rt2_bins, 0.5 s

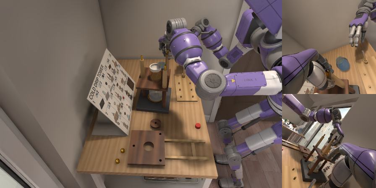R 408 -293 197, 37 47 -80, 50 63 60, 76, tips 15 1 125, 24 92 126, 6 92 126, -10 40 66. L 527 -126 274, 0 1 -100, -37 93 1, 16, tips 15 -29 125, 24 -60 126, 6 -61 125, -10 -40 63. Base. Camera 586 770 827, 8 -73 -68, -100 -6 -5

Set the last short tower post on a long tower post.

0 128 128 128 128 128 128 53 128 128 128 128 128 128 128 128 128 128 128 128 128 128 129 129 128 128 211 128 132 129 128 125 129 128 126 128 128 128 128 128 128 128
